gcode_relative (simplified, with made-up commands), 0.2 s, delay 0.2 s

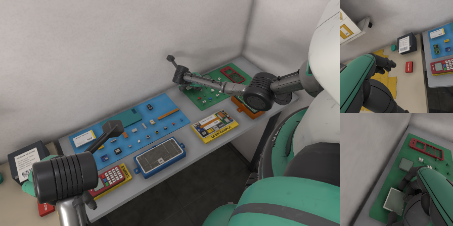R 544 -431 7, 31 -14 -94, -41 -91 0, 30, tips 16 16 107, 16 78 108, 6 44 74, -10 40 66, -21 39 60. L 415 274 340, 0 0 -100, -100 0 0, 96, tips 15 12 123, 21 -106 124, 4 -106 125, -12 -107 122, -28 -104 102. Base. Camera 116 328 812, 39 -53 -75, -83 -56 -3

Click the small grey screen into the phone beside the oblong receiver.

T1 G91 G1 X0.2 Y0.0 Z-0.3 A0.0 B0.0 C0.0 S23.3
T1 M100 (thumb) 0.5 -0.4 -0.5
T1 M100 (index) 0.4 -4.1 0.2
T1 M100 (middle) -1.0 0.0 -0.1
T1 M100 (ring) 1.1 -0.2 -0.1
T1 M100 (little) -0.6 0.9 0.4
